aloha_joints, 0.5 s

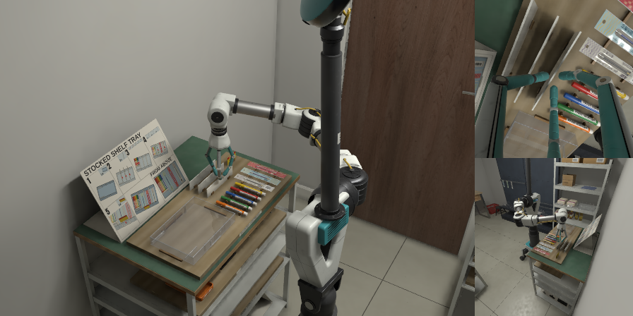R joints 94 43 -80 78 -93 99 27, 624 -218 79, 0 0 -100, -99 -13 0, 20, tips 0 -17 200, 14 8 200, -14 8 200. Torso joints 283. Base. Camera -610 1147 1491, 52 -62 -59, -77 -64 0
[1.645, 0.751, -1.396, 1.363, -1.625, 1.728, 0.476, 0.12, 0.000, -0.017, 0.200, 0.014, 0.008, 0.200, -0.014, 0.008, 0.200, 0.283, 0.000, 0.000, 0.000]

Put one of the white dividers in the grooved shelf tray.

[1.617, 0.755, -1.403, 1.371, -1.639, 1.697, 0.477, 0.12, 0.000, -0.017, 0.199, 0.014, 0.008, 0.200, -0.015, 0.009, 0.200, 0.283, 0.000, 0.000, 0.000]
